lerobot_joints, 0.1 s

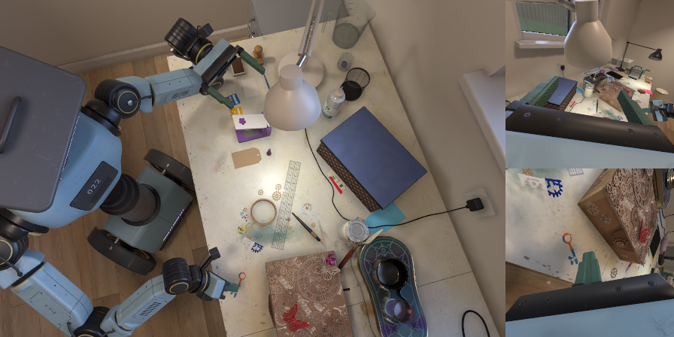R joints 60 20 -58 101 -149 85 -37, 565 -42 77, 66 17 -73, 73 8 68, 0. L joints 27 49 46 141 -108 91 13, 346 400 374, 98 -16 -7, -16 -98 -7, 110. Torso joints 123. Camera 573 52 1099, -14 23 -96, 86 51 0
{"right_j1.pos": 60.2, "right_j2.pos": 19.9, "right_j3.pos": -57.8, "right_j4.pos": 101.4, "right_j5.pos": -148.9, "right_j6.pos": 85.5, "right_j7.pos": -36.5, "right_grip.pos": 0, "left_j1.pos": 26.9, "left_j2.pos": 49.1, "left_j3.pos": 46.1, "left_j4.pos": 141.3, "left_j5.pos": -108.4, "left_j6.pos": 91.0, "left_j7.pos": 12.8, "left_grip.pos": 100, "t1.pos": 123.0}

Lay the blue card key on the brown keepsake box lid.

{"right_j1.pos": 61.0, "right_j2.pos": 17.9, "right_j3.pos": -60.6, "right_j4.pos": 97.7, "right_j5.pos": -152.0, "right_j6.pos": 86.0, "right_j7.pos": -36.5, "right_grip.pos": 0, "left_j1.pos": 26.8, "left_j2.pos": 49.1, "left_j3.pos": 46.1, "left_j4.pos": 141.3, "left_j5.pos": -108.4, "left_j6.pos": 91.0, "left_j7.pos": 12.8, "left_grip.pos": 100, "t1.pos": 123.0}
